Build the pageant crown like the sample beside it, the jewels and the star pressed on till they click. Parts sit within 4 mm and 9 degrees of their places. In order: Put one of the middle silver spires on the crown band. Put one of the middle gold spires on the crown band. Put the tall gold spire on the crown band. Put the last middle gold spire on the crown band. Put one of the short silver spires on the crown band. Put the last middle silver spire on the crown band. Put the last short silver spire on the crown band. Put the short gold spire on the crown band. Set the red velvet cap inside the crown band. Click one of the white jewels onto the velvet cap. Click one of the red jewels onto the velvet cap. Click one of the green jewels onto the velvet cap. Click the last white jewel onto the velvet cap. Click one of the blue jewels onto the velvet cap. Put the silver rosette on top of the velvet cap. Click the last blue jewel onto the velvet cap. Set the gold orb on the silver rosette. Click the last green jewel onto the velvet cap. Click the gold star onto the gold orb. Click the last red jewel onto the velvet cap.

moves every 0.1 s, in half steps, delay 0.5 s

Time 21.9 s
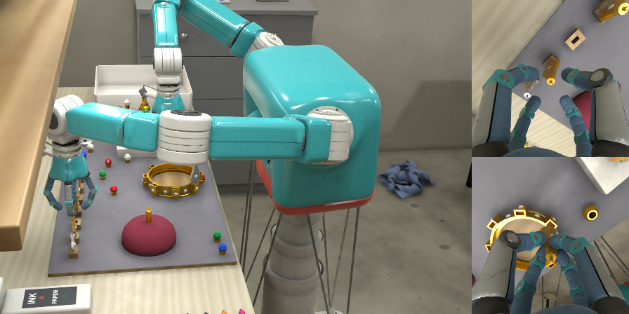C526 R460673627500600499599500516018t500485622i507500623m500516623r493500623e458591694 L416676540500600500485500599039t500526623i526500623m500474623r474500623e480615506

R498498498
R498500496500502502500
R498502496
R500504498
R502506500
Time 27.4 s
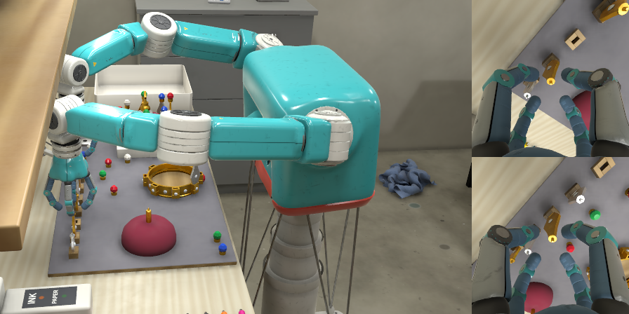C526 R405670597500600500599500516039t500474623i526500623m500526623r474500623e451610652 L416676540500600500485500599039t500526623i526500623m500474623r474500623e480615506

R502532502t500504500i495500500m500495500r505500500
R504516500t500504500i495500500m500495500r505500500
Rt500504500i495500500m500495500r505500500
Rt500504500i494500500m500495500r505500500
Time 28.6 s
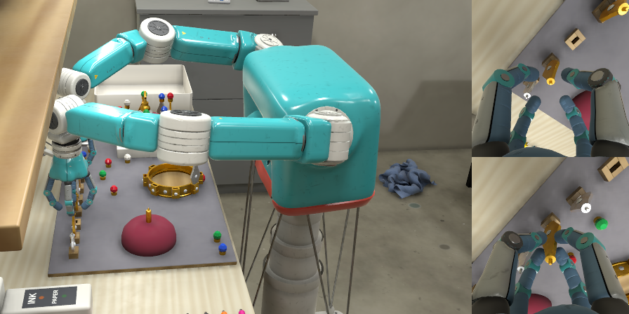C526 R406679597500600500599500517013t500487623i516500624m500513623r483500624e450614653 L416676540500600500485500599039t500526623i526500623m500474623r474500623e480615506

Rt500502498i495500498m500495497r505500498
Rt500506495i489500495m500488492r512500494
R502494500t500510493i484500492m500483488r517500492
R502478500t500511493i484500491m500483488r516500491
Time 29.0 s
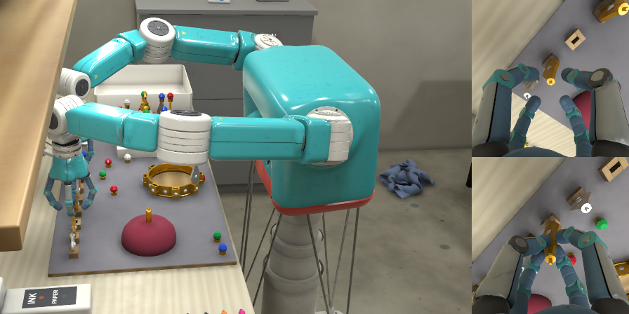C526 R406679597500600500599500517004t500492623i517500624m500508624r483500624e450614653 L416676540500600500485500599039t500526623i526500623m500474623r474500623e480615506

R506458500i484500492
R528452506i485500492m500484489r515500492
R553456512
R581466517
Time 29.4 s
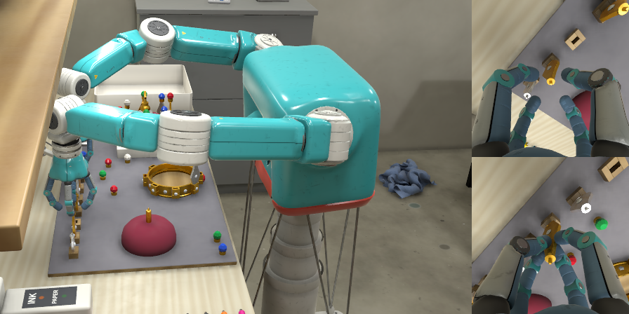C526 R406679597500600500599500517001t500493623i515500623m500507624r485500623e450615653 L416676540500600500485500599039t500526623i526500623m500474623r474500623e480615506

R601476520e509442557
R607484523
R608488523
R611494521
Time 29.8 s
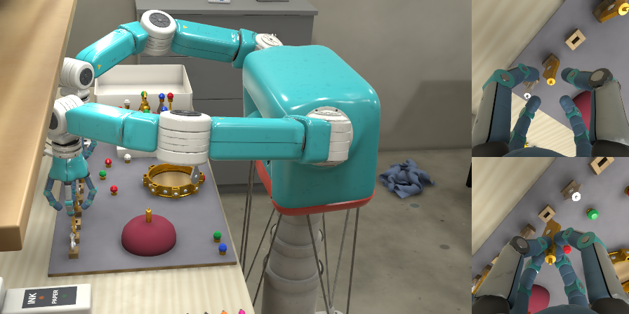C526 R410671598500600500599500517000t500493622i515500622m500506623r486500622e450610656 L416676540500600500485500599039t500526623i526500623m500474623r474500623e480615506

R611494521
R610494523
R608498523502500498500
R607500521
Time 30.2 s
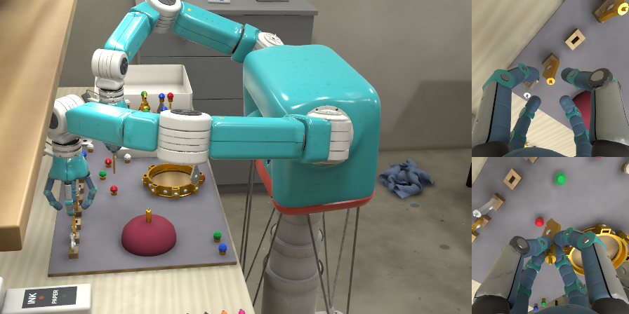C526 R431667602499600500599501517000t500493622i515500622m500506623r486500622e452598668 L416676540500600500485500599039t500526623i526500623m500474623r474500623e480615506

R605500521e518470495
R593502520500502498500
R579506518
R555508513
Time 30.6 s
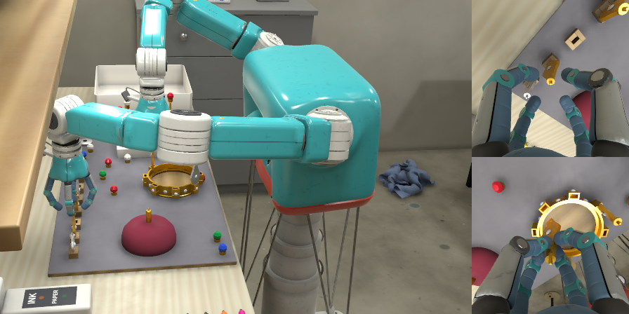C526 R454667606499600499599501517000t500493622i515500622m500506623r486500622e455590674 L416676540500600500485500599039t500526623i526500623m500474623r474500623e480615506

R534508507
R516504501
R506500500
hold
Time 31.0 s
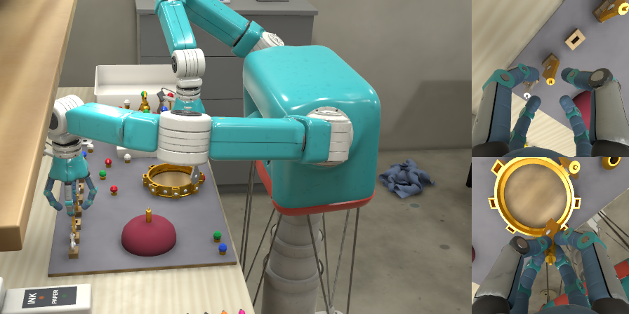C526 R475668610499600500599501516000t500493622i515500622m500506623r486500622e459584674 L416676540500600500485500599039t500526623i526500623m500474623r474500623e480616506

hold
R502498500
R504500498
R504504498
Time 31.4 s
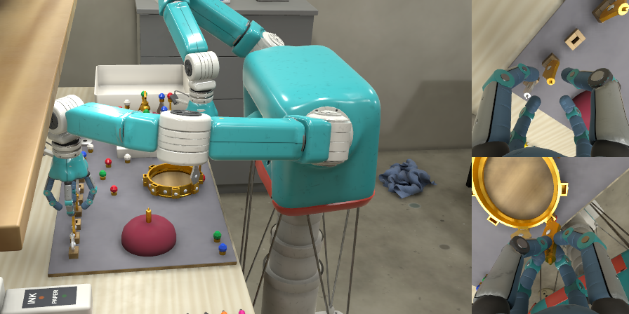C526 R482670611500600500599500516000t500493622i515500622m500506623r486500622e460583671 L416676540500600500485500599039t500526623i526500623m500474623r474500623e480616506

R502506498
R502508500
R502508500
R502506500
R502506500
R502508500
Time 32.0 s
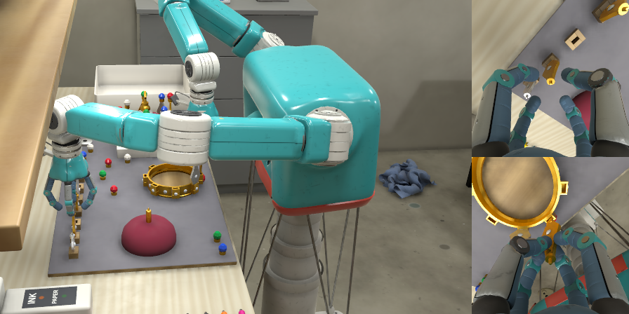C526 R482671611500600500599500516000t500493622i515500622m500506623r486500622e460583671 L416676540500600500485500599039t500526623i526500623m500474623r474500623e480616506

R502508502i485499493m500483489r514499493
R502508502
R502508500
R502506500
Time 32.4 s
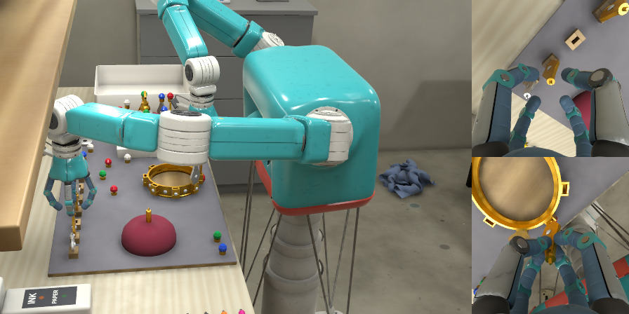C526 R482673611500600500599500516000t500493622i515500622m500506623r486500622e459584670 L416676540500600500485500599039t500526623i526500623m500474623r474500623e480616506

R502496500
hold
R500498500
hold
